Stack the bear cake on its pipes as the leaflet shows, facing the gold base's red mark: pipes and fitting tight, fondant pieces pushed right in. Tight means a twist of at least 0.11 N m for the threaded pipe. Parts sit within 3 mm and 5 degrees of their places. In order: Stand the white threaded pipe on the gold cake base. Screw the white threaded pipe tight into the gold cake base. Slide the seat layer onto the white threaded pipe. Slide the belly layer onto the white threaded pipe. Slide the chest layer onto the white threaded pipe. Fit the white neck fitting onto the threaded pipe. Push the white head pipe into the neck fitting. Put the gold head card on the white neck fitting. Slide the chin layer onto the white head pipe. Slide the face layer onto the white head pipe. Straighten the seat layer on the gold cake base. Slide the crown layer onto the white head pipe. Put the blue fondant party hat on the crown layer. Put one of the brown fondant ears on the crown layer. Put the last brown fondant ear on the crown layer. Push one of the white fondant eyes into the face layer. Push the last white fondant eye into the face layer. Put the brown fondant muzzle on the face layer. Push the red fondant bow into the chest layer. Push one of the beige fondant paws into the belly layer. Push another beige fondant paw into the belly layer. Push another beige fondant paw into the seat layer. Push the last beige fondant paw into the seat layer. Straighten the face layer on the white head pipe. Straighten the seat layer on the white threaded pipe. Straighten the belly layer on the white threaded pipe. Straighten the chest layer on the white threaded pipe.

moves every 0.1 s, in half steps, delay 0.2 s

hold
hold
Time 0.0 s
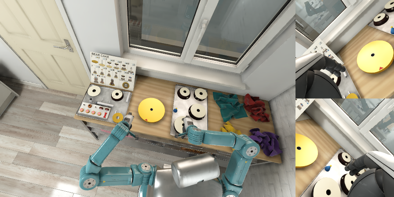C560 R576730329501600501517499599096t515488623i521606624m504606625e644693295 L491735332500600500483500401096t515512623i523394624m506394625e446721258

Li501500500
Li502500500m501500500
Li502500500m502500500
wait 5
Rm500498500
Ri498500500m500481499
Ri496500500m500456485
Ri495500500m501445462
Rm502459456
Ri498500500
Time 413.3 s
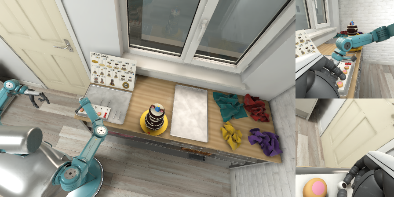C560 R386809401500600500442500582004t518533606i518560607m507544570e441757323 L329761375535575443408514463044t515494624i515413626m506456575e255761342

Rm500500497
hold
R500496500t500502499m500501498
R500488500e505486504
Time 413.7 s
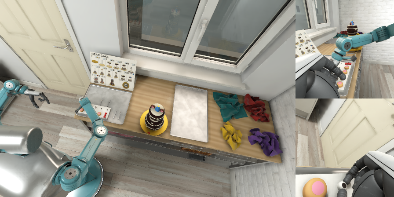C560 R386809401500600500442500582004t518533606i519560607m507544566e441757323 L329761375535575443408514463044t515494624i515413626m506456575e255761342

R500474500i500497499e510472508
R502464501501498498500t500501499i500498499m500500501e513470507
R513448500503494492500e519466507
R532434501505490485500m500499502
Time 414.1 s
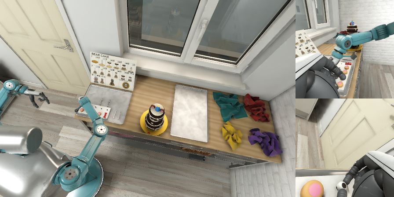C560 R386806401500600500442500581004t518533606i518560608m507545565e442755324 L329761375535575443408514463044t515494624i515413626m506456575e255760342

R556420499508482473500
R575416499508474465500
R585422499508470458500
R589432496509468457500i500497499
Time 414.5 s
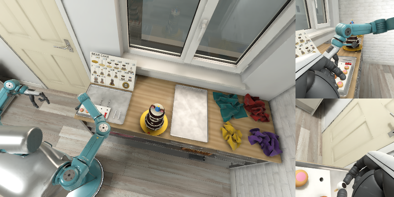C560 R395791401515599505434506575004t518533606i518560608m507544567e448746325 L329761375535575443408514463044t515494624i515413626m506456575e255761342

R596436494506466453500
R605438493504466448500t501502499i501496498
R607440492502464446500t500503499i501495498m500501499
R608442490500464447500m500501498
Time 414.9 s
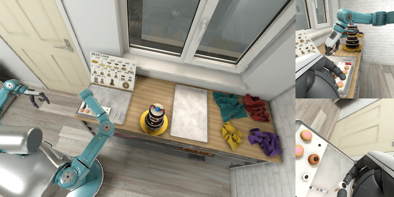C560 R416776401544588519423526559004t518533606i518560608m507543567e456734323 L329761375535575443408514463044t515494624i515413626m506456575e255761342

R604446488495466447500
R599450484493468449500
R600452483491468448500
R602454481487466447500
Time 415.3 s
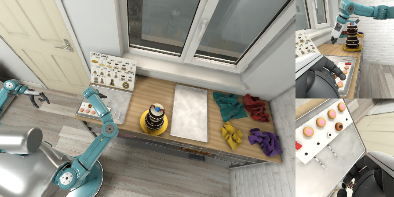C560 R443761399570562535429560536004t518533606i518559608m507544565e466722318 L329761375535575443408514463044t515494624i515413626m506456575e255761342

R602454477483466445500
R599456472479468446500e529462468
R596462470476472447500t500502499i500497498e527466465
R592468469474474448500e525472466
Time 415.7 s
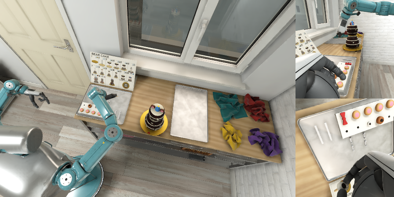C560 R462752395579540547449585515004t518533606i518559608m507544565e471717313 L329761375535575443408514463044t515494624i515413626m506456575e255761342

R589472466472474448500m500500501
R586474461468474448500m500500502
R584482456463478449500
R581488452461480450500
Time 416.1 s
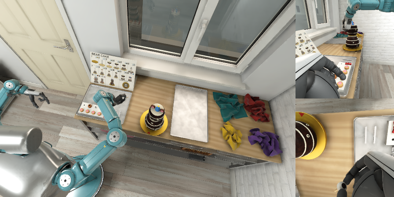C560 R482744388580518557485598490004t518533606i518559608m507544566e477710305 L329761375535575443408514463044t515494624i515413626m506456575e255760342

R573494452459484454500
R566502451458486457500
R563510448455490459500e515490471 Le500502500
R561516443453492458500
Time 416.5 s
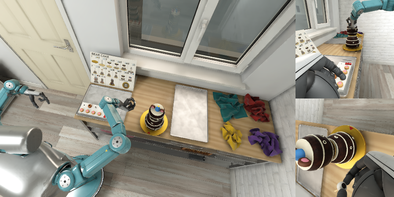C560 R499741378576508565523590462004t518533606i518559608m507544567e483708297 L329761375535575443408514463044t515494624i515413626m506456575e255760342

R558528440451494459500
R554540439450498463500
R547554440450502467500
R537560445457502472500
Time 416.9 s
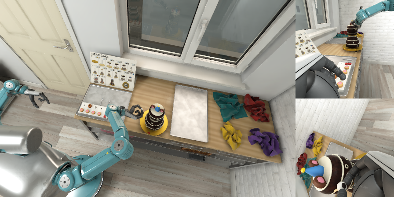C560 R512746366574508567550560437004t518533606i518559608m507544567e486707291 L329761375535575443408514463044t515494624i515413626m506456575e255761342

R526552458467502480500
R519538471477504487500
R509520486489502494500
R501506496
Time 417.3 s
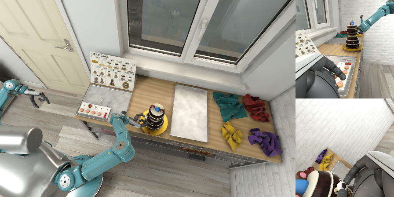C560 R519757356577513563557529423004t518533606i518559608m507544567e488711289 L329761375535575443408514463044t515494624i515413626m506456575e255761342

R500502500500500500500
R500500500
R500500500500502500500
R501502504501504498500
R503504510502506494500
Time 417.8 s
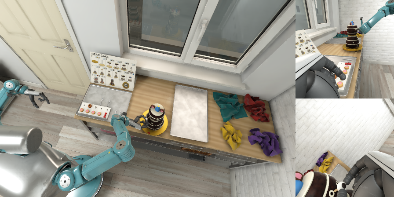C560 R520759354578513562557526422004t518533606i518559608m507544567e488712290 L329761375535575443408514463044t515494624i515413626m506456575e255761342

R505504510504508495500
R507502509504506495500
R508502507
R509502505
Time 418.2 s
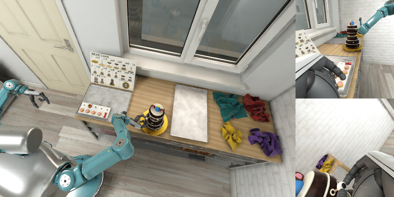C560 R521760356580510559555525420004t518533606i518559608m507544567e487714293 L329761375535575443408514463044t515494624i515413626m506456575e255761342

R509502505
R508502507
R508502507e503510499
R509502505e505516498
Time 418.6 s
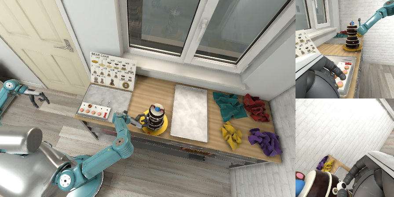C560 R523760357581509558554525420004t518533606i518559608m507544567e486715294 L329761375535575443408514463044t515494624i515413626m506456575e255761342

R509502505
R508500507
R508500507
R509502505
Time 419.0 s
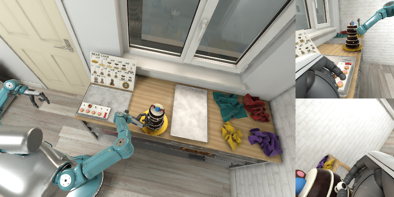C560 R524760358581509558554525420004t518533606i518559608m507544567e487717294 L329761375535575443408514463044t515494624i515413626m506456575e255761342

hold
hold
R500500500
hold
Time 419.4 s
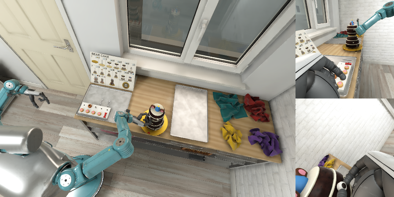C560 R526761360581509558554525420004t518533606i518559608m507544567e486717295 L329761375535575443408514463044t515494624i515413626m506456575e255761342

Rt500501500i500498499m500500501
Ri500499500
Rt500499500i500501500m500500499
Rt500499500m500500499
Rt500498500i500502500
Rt500497500i500503500
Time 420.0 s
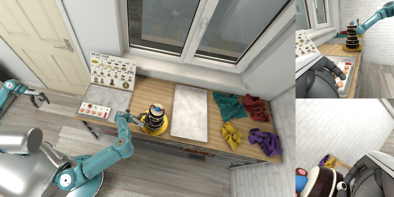C560 R526761360581509558554525420006t518532607i518560608m507544567e486717295 L329761375535575443408514463044t515494624i515413626m506456575e255761342

Rt500494501i499507500m500500501
Rt500495500m500499504
Rm500500505
Rm500500505
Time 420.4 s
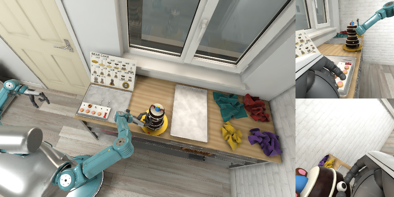C560 R526761360581509558554525420013t518527607i518565608m507544567e486717295 L329761375535575443408514463044t515494624i515413626m506456575e255761342

Rm500500504
R492498493
R481498489502500501500t499500500i500501500
R465504492509500505500
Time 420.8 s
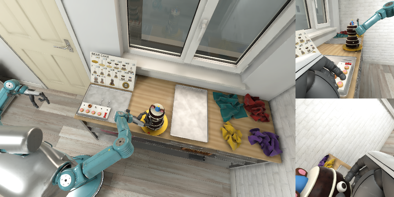C560 R526761360581509558554525420016t518526607i517568608m507544573e486717295 L329761375535575443408514463044t515494624i515413626m506456575e255761342

R453512502519500511500
R448522520532502518500
R446530538543502524500
R443538547549504530500
